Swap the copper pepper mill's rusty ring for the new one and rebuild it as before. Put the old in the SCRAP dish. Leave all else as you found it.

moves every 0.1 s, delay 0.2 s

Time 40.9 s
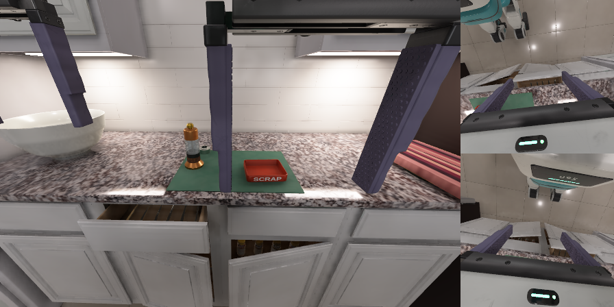C526 R517525284500600500400500501128e584477255 L430517309500600500400500501128e401482248 E500526

hold
E490501
E466502
E433504
E401506
E380508
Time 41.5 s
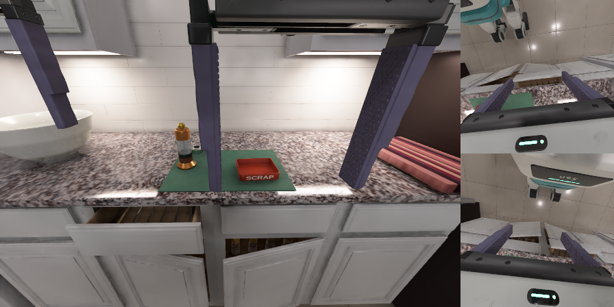C526 R507525286500600500401500483128e578477269 L417517296500600500401500484128e399482231 E491527

E375508
E387507
E414505
hold
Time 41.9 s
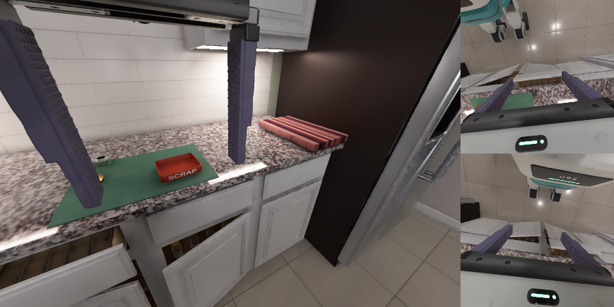C528 R481524283500600500419500441128e551476299 L395516251500600500419500441128e408481185 E464528

hold
hold
hold
hold
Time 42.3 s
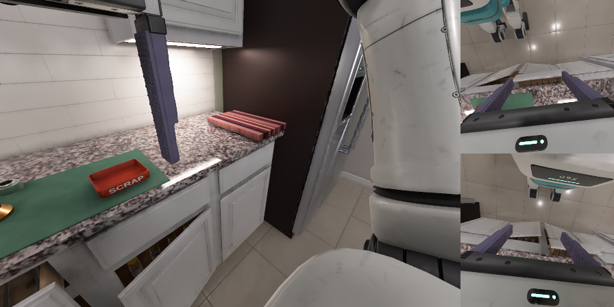C529 R471524279500600500431500428128e538476307 L393516232500600500430500428128e417481169 E454529

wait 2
R497498502496508502460 L505503488499490498460
R493496505490517504460 L511508475498479496460
R488492510484526506460 L519514462497468494460
R484490514480533508460e520510516 L525519454496460491500
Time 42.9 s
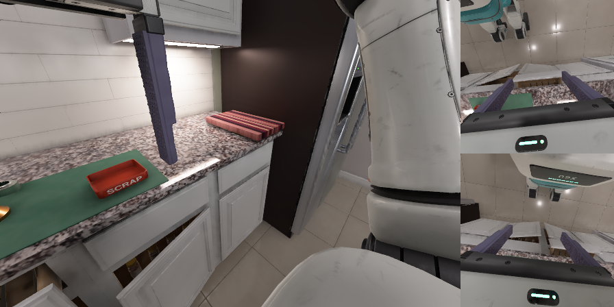C529 R470524279498600496425496434128e540477309 L394517229502600499438500421128e418481164 E454529

R482488517477536508460e524512517 L529523455497457487465
R481487518475535507462e524514519 L530525461498457485500
R479489520474534506500e523517520 L531525470499460483500
R479490521473532506500e523519519 L531525479501464481500
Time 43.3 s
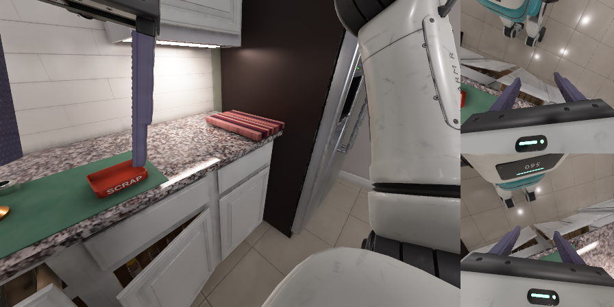C529 R463519286479593471405473482088e549482317 L405526210517598501493502400088e421489143 E454529

R479490522471531505500e523521518 L529523489504468479500
R479491523470530505500e520527522 L527519499507473477500e497549465
R479492525469528504500 L522515509509480478500
R480492525469526503500 L518510517512486480500
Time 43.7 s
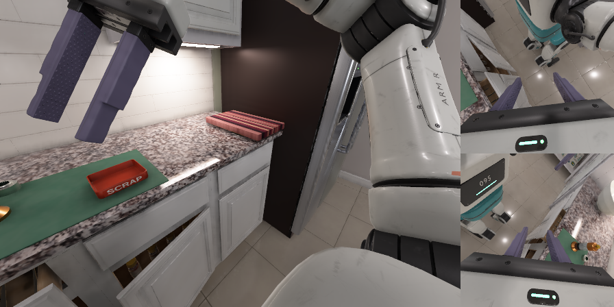C529 R454514295452573451414471541050e558492326 L418536203540589520545500410084e421508126 E454529

R480493526467526502500 L514506527517493483500
R481494526466525502500 L511503537522499486500
R482494528464524501500 L509503548528506494500
R483494528463524501500 L507504556532513503500
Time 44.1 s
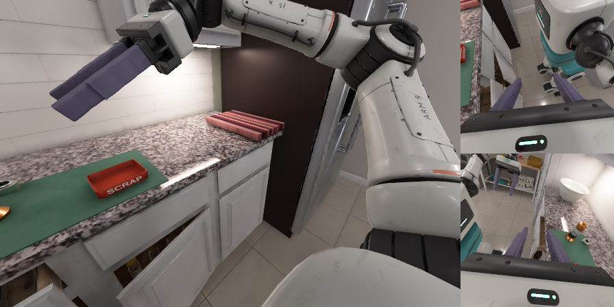C529 R445511306429545446439499580050e566503332 L426540213558567546559504420084e417527121 E454529

R484495528462523500500e515516503 L506507556530516511500
R486495528462522500500e513514502 L507509554526516517500
R489495528461521500500e512513502 L509510554524515522500
R491496529460521500500 L511512557523515525500
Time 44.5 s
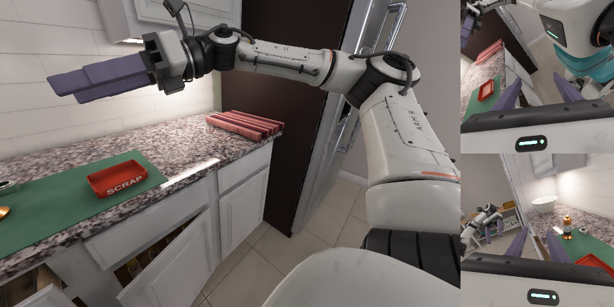C529 R438509318411516458469547583050e572510334 L429543236566548558541542419084e400548135 E454529

R492496529460520500500 L512514558521515527500
R493497528460520500500 L511514558520514528500
R496498526459519499500 L511514558520513529500
R499500525459519499500 L512513558519512529500
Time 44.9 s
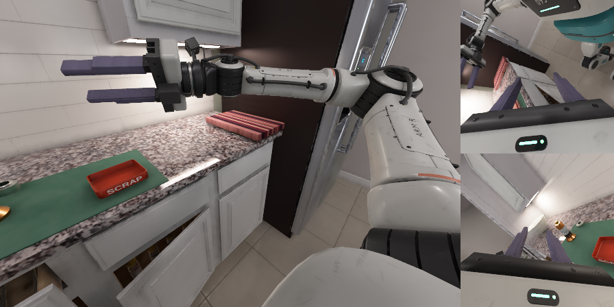C529 R434507330401498483491588546050e575515334 L435548260561552559500575434084e389560165 E454529

R500502524459520499500e499497499 L512512559519511530500
R502504522459520498500e496494499 L511511560519511530500
R504507519460520498500e493488497 L512509559519511531500
R505509515461520497500e491483496 L513508559519511532500
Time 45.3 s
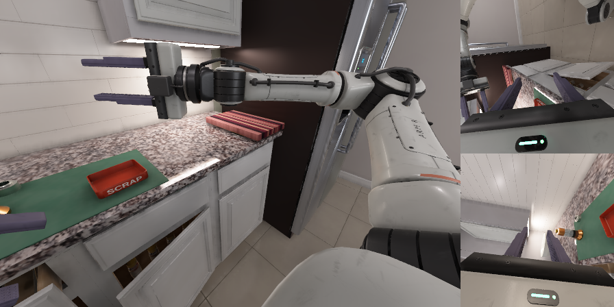C529 R433508342402501518497598478050e575513334 L442554289548560565449579465084e388561191 E454529

R508510513461521497500e489479494 L514507559520512533500
R510512510462522496500e487476492 L516505559520513534500
R513514506463523495500e485475490 L519504558521514535500
R515515503464524495500e484475489 L522503556522515535500
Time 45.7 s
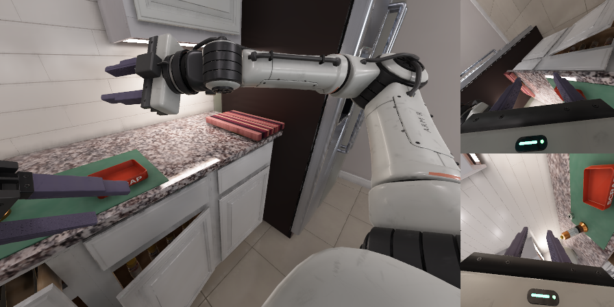C529 R436512347410520538488574434050e570505331 L449557311534560573417555494085e393557212 E454529

R518515500466525494500e482479491 L520503544518514530500
R521516496467525493500 L515503531513511523500
R524517494468526492500 L507501517508506513500
R527516494469527491500
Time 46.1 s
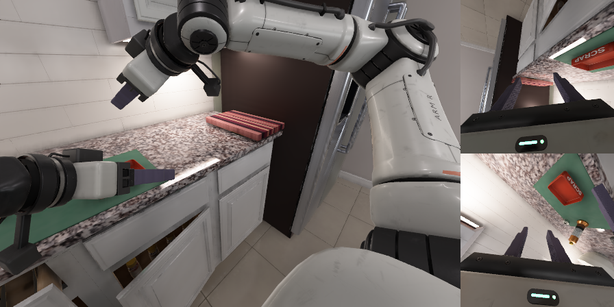C529 R443518348429550550464534413050e563495327 L459558332525552581403509525084e400554225 E454529

R529515494470527490500
R531514494471528489500e482487492 L497500500500499500500
R533514495473528489500e482490493
R533512496474528488500e483495496
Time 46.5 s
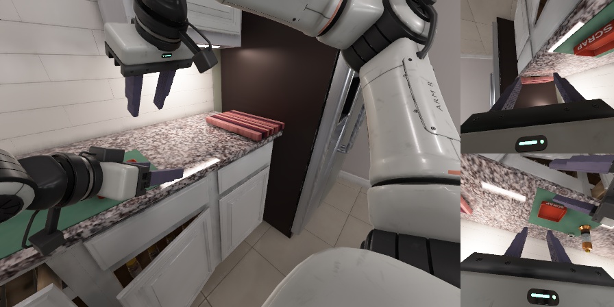C529 R455525346458580542432502427050e555489324 L460558335524550583404500528084e401555225 E454529

R535512499474529487500e482499500
R535512502474529487500e484502503
R529509503479523489500
R522506503486516491500
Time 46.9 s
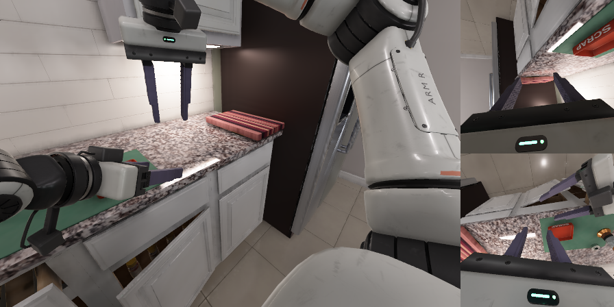C529 R470530345488598517407495464050e548488324 L460558335524550583404500528084e401554225 E454529

R512503501493509495500 L500501500
hold
hold
R500500501500500500500
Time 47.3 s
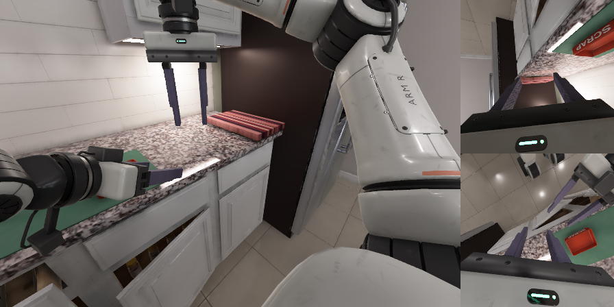C529 R478532345500600500401500485050e546490325 L460558335524550583404500528084e401555225 E454529

hold
R500500500
B500500508
B500500523
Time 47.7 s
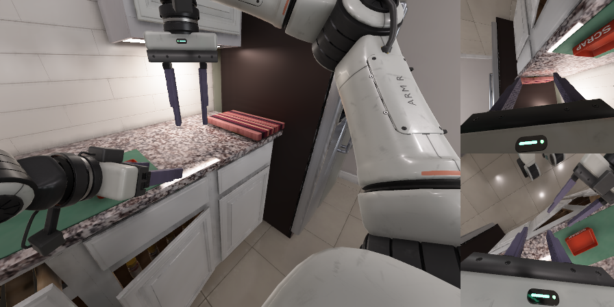C529 R478532346500600500401500485050e546490325 L460558335524550583404500528084e401555225 E454529

B500500540
R498500499 L498500499 B500500554
B500500563
B500500566
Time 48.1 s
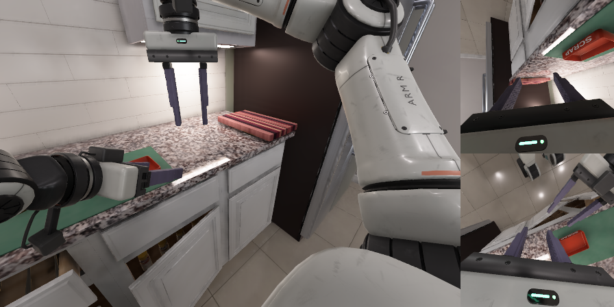C529 R478532345500600500401500485050e546490325 L459558335524550583404500527084e400555225 E454529

R499500500 B500500563
L500500500 B500500556
B500500544
R501500500 B500500529
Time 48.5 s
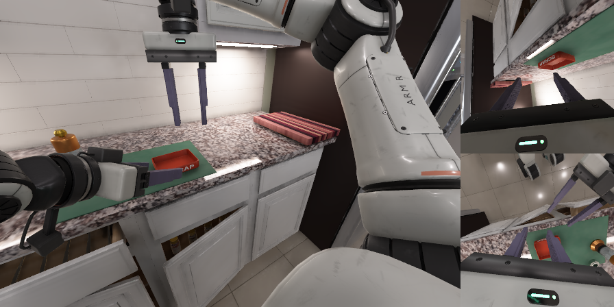C529 R477532345500600500401500485050e547490324 L459558335524550583404500528084e401555227 E454529

R502500501 L501500501 B501500513
R503500501 L502500501 B508500507
B520500514
R498501501 B534501525
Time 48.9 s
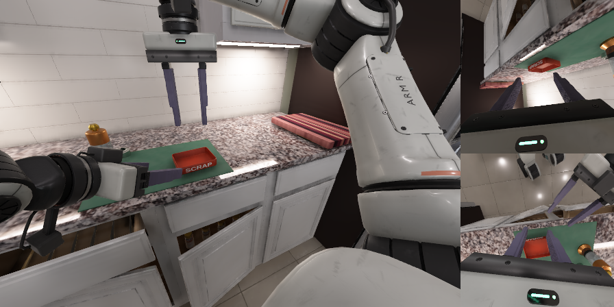C529 R478532346500600500401500485050e545490325 L459558335524550583404500528084e400555226 E454529

B546502535
R497501501 L497501500 B555502541
L498500500 B559502545
R499500500 B559502545
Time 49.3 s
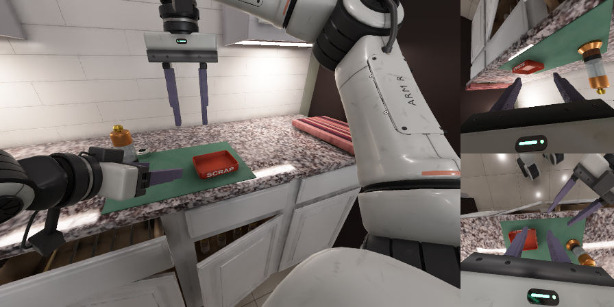C529 R478532346500600500401500485050e545490325 L459558335524550583404500527084e400555225 E454529

B555502542
B547502536
B536501528
B523501518
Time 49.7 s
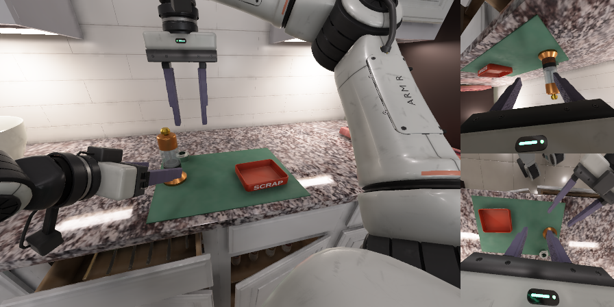C529 R478532345500600500401500485050e546490325 L459558335524550583404500528084e401555225 E454529

R503499499 L503499500 B509500507
hold
L502499499
hold
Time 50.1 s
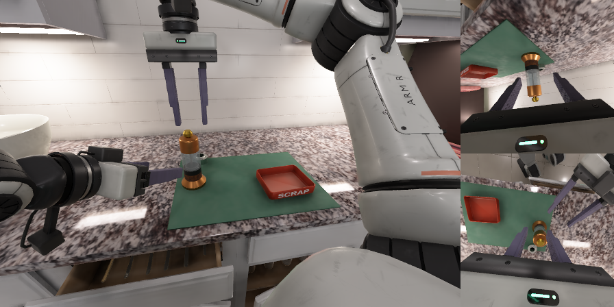C529 R478532345500600500401500485050e546490325 L460558335524550583404500528084e401555225 E454529

hold
hold
hold
hold
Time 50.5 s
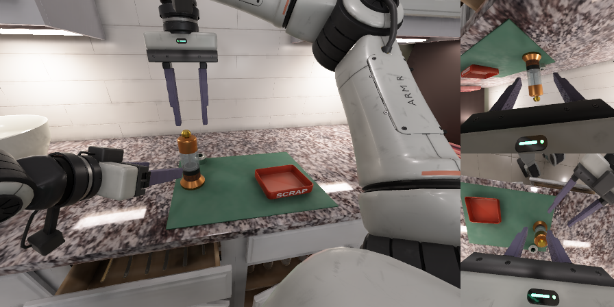C529 R478532345500600500401500485050e546490325 L460558335524550583404500528084e400555225 E454529

R499501502500505500500 L503504505
R497501505500513500500 L507508511
R494502510500523500500 L512516521500501500500
R491504513500533500500 L516521530500502500500
R490505516500540500500e484497496 L518522533
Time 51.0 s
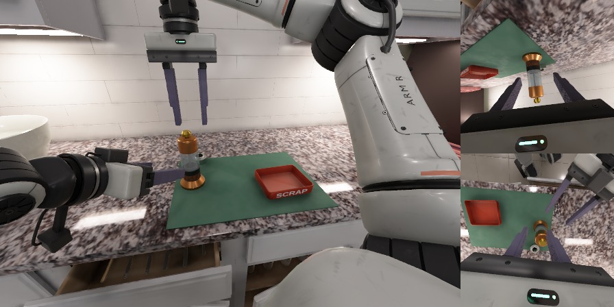C529 R477532347500600500400500499050e544490325 L462561339524550583404500528084e404556229 E454529

R489504517500543500500e482496495 L516519533
R489505517500544500500e483503500 L512514529
R490509516500541500500e485507504 L509509525501500500500
R493517511501529500500e494508506 L507507520
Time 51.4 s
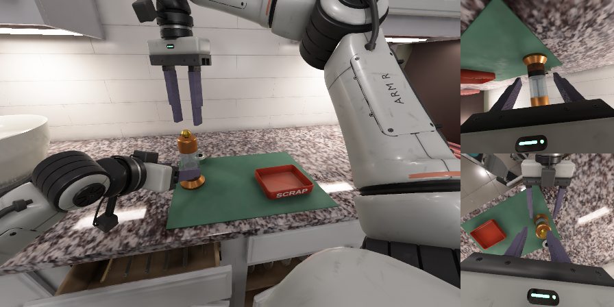C529 R473534354500600500417500556050e536490324 L469570353526551582404500530084e413558238 E454529

R496523506501515500500e503509509 L505504514
R499522502500506500500e507509510 L502501507
R500516501e506508508
R500508500
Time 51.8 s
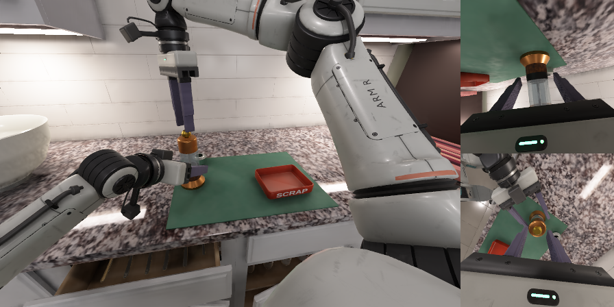C529 R470542358500600500443500582050e536494327 L471572360526550583405500530084e418558242 E454529

L500500500
hold
hold
R500500499
R500499499500500500460 L500500500500500500460
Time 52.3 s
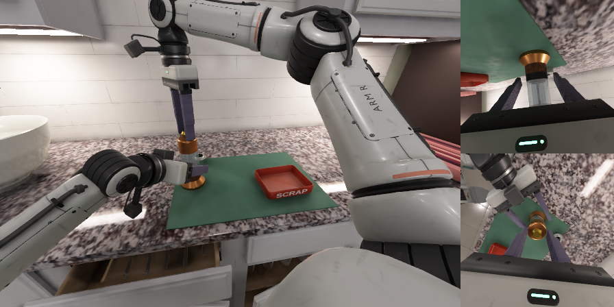C529 R470545358500600500444500583050e536495328 L471572361525550583404500529084e418558242 E454529

R500499499500500500460 L500500500500500500460
R500500500500500500460 L500500500500500500460
hold
R500500500500500500467 L500500500500500500464
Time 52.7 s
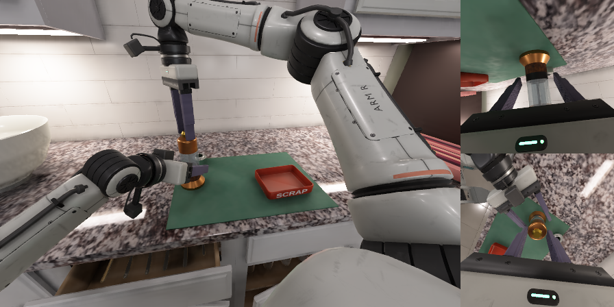C529 R470545358500600500444500583033e537495328 L471572361525550583404500529076e418558242 E454529

hold
R500500500500496500500
R500500500500475500500
R500500500500453500500
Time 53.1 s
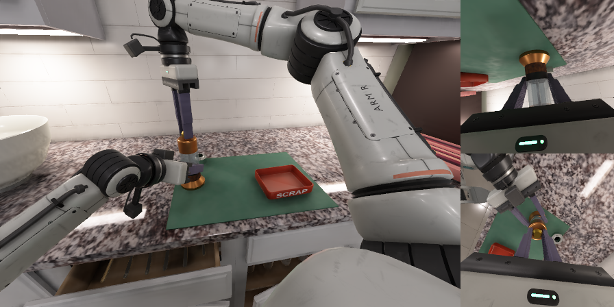C529 R470545358500600500442500581025e537495328 L471572361525550583404500529052e418558242 E454529

R500500500500442501500e501506505
R500500500500440501500
R500500500500440500500
R500500500500441500500e500506504
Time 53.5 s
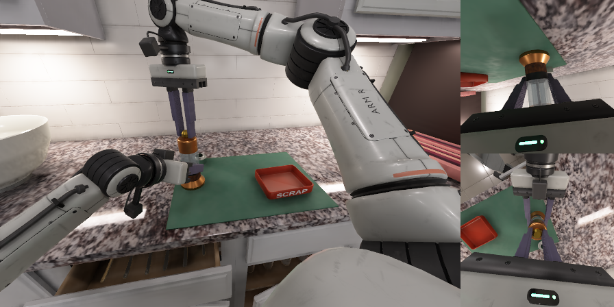C529 R470545358500600500400500505025e537498330 L471572361525550583404500529052e418558242 E454529

R500500500500441501500
R500500500500441500500
R500500500500441500500e499505503
R500500500499441500500
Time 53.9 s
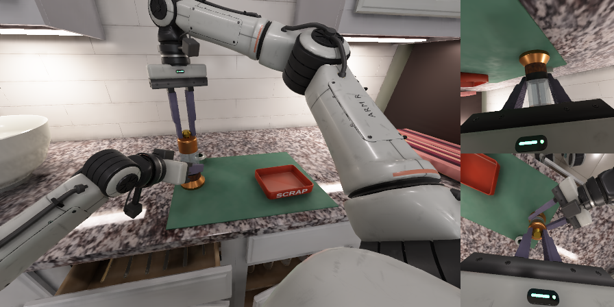C529 R470544358500600500425501434025e537501333 L471572361525550583404500529052e418558242 E454529

R500500500500441500500
R500500500500441500500e500504503
R500500500499441500500
R500500500499441500500
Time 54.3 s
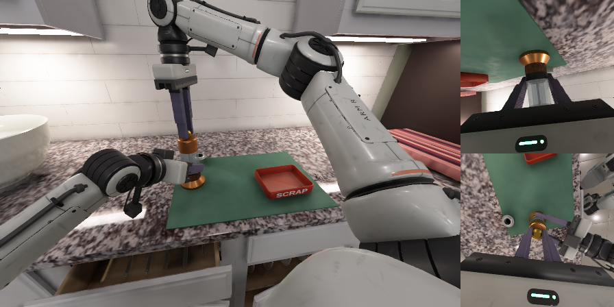C529 R470544358500600500504500400025e536503334 L471572361525550583404500529052e418558242 E454529

R500500500499441500500e499504502
R500500500500441500500e501497498
R500500500500441500500
R500500500500441500500e499502501
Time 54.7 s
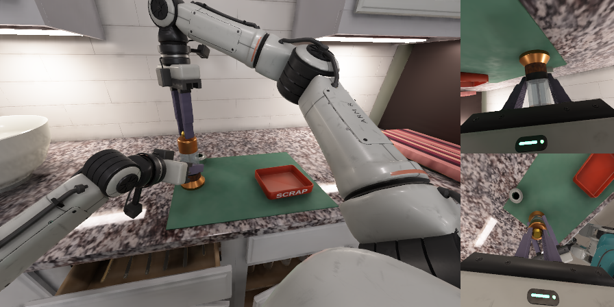C529 R470545358500600500580500440025e536504335 L471572361525550583404500529052e418558242 E454529

R500500500500441500500e500499500
R500500500500441500500e501496498
R500500500500441500500
R500500500500444500513
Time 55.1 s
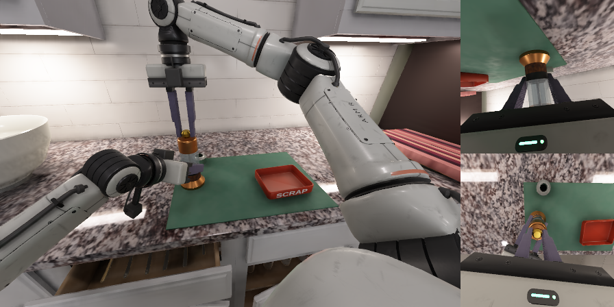C529 R470544358500600500597500525025e536504334 L471572361525550583404500529052e418558242 E454529

R500500500500464500500e499502501
R500500500500485500500
hold
hold
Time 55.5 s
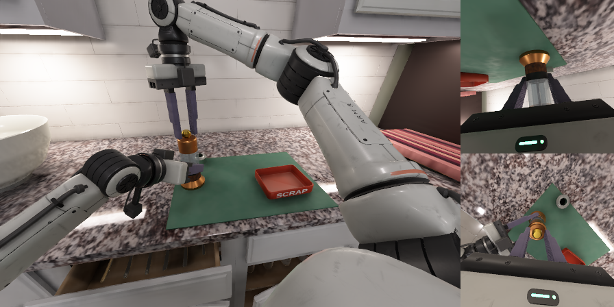C529 R470544358500600500569500572038e536505335 L471572361525550583404500529052e418558242 E454529

hold
hold
R500500500500525500500
R500500500500549500500e501495498
R500499500500558500500
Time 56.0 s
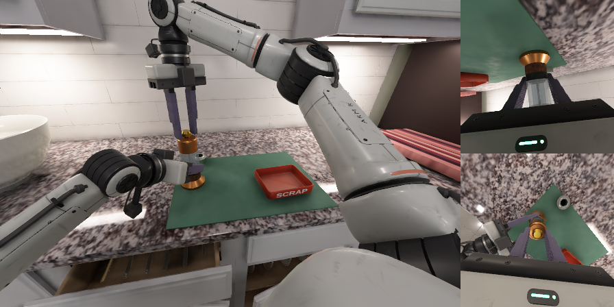C529 R470544358500600500579500562038e536505335 L471572361525550583404500529052e418558242 E454529

R500500500500559500500
R500501500500559500500e501494496
R500500500500559500500
R500499500500559500500e500493496
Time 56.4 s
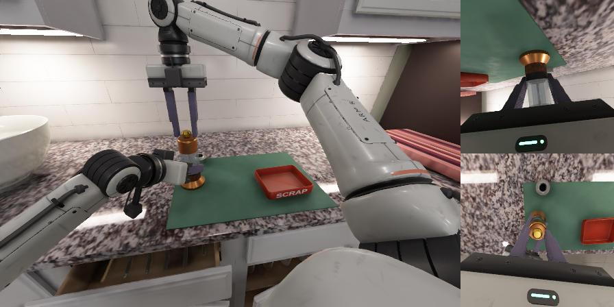C529 R470545358500600500598500479038e537503334 L471572361525550583404500529052e418558242 E454529

R500500501499559500500
R500500500499559500500e500493496
R500500500500559500500
R500499500500559499500
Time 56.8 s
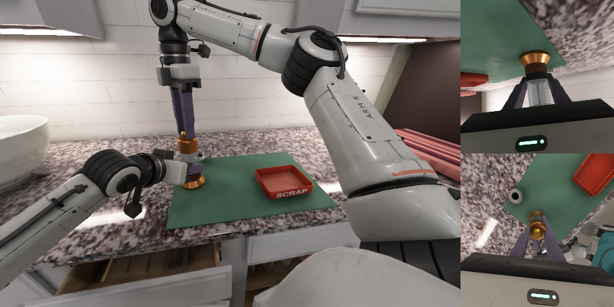C529 R470544358500600500545500411038e537500332 L471572361525550583404500529052e418558242 E454529

R500500500500559499500e500493494
R500501500500559500500
R500500500500559500500e501492494
R500500500500559500500
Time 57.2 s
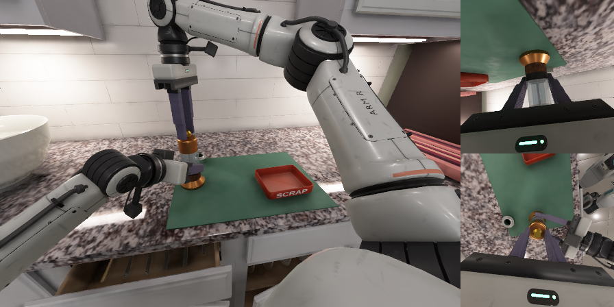C529 R470544358500600500449500414038e537497330 L471572361525550583404500530052e418558242 E454529

R500499500500559500500e500492494
R500500500500559500500
R500500500500559500500
R500500500500559500500
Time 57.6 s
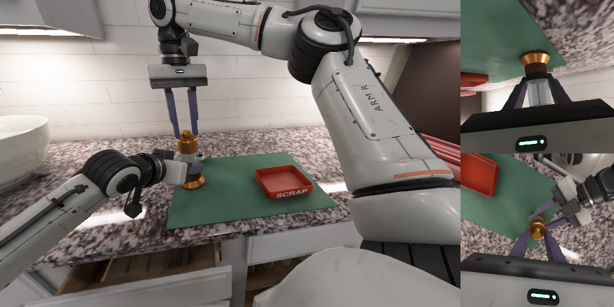C529 R470544358500600500403500475038e537494328 L471572361525550583404500530052e418558242 E454529

R500500500500559500500e501503502
R500500500500559500500
R500501500500555500462
R500500500500536500500e501502501
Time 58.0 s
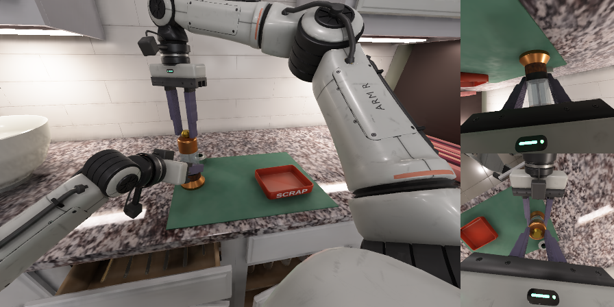C529 R470544358500600500420500559038e537494328 L471572361525550583404500529052e418558242 E454529

R500500500500511500500
R500500501500479500500
R500500500500453500500
R500500500500443501500e502506505
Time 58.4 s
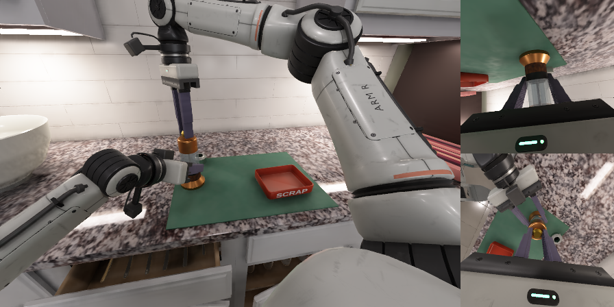C529 R470544358500600500431500573025e537495328 L471572361525550583404500529052e418558242 E454529

R500500500500441501500
R500500500500441500500
R500500500500441500500e500506505
R500500500500441501500
